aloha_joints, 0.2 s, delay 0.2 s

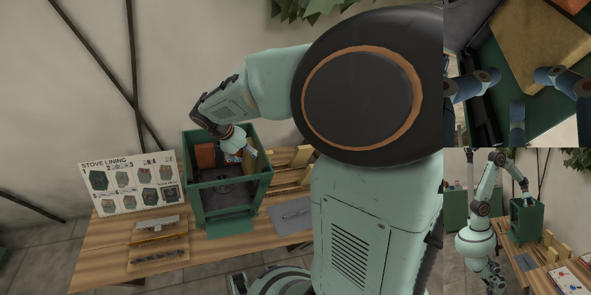R joints -22 15 110 -36 64 117, 414 40 389, 3 -51 -86, 26 -83 50, 40, tips 0 -28 147, 24 14 147, -24 14 147. Torso joints 287. Base. Head -10 49. Camera 48 196 875, 64 -12 -76, -18 -98 0
[-0.389, 0.268, 1.914, -0.620, 1.119, 2.042, 0.28, 0.000, -0.028, 0.147, 0.024, 0.014, 0.147, -0.024, 0.014, 0.147, 0.287, 0.000, 0.000, 0.000, -0.182, 0.858]

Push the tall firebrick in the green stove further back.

[-0.425, 0.292, 2.035, -0.690, 1.012, 1.871, 0.28, 0.000, -0.028, 0.147, 0.024, 0.014, 0.147, -0.023, 0.014, 0.146, 0.287, 0.000, 0.000, 0.000, -0.185, 0.857]
